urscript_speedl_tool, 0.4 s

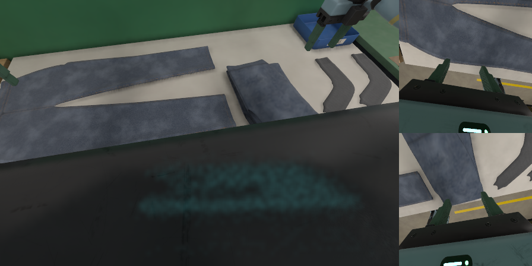R 375 313 476, 0 100 -1, 98 0 18, 70. L -533 311 317, 0 100 -1, 99 1 15, 70. Base. Head -10 62. Camera 1410, 0 88 47, 100 0 0

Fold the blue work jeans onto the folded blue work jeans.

speedl(in_tool([0.000, 0.000, 0.000, 0.00, 0.00, 0.00]), a=5) # right
rq_move(93) # right
speedl(in_tool([0.000, 0.000, 0.000, 0.00, 0.00, 0.00]), a=5) # left
rq_move(93) # left
set_base([0.000, 0.174, 0.024])
set_head([0.00, 0.00])
